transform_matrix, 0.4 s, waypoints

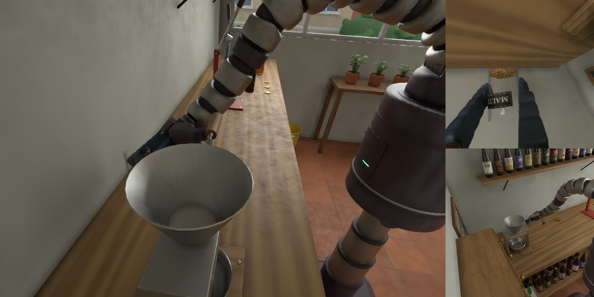R 786 192 1010, 61 55 -57, -59 79 14, 69. Camera 514 633 1431, 9 -82 -56, -99 -14 5
matrix: -0.532 -0.592 0.605 0.786 -0.253 0.793 0.553 0.192 -0.808 0.142 -0.572 1.010; gripper: 0.069

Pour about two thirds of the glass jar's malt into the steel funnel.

matrix: -0.601 -0.583 0.547 0.756 -0.152 0.755 0.638 0.159 -0.784 0.301 -0.542 1.096; gripper: 0.059
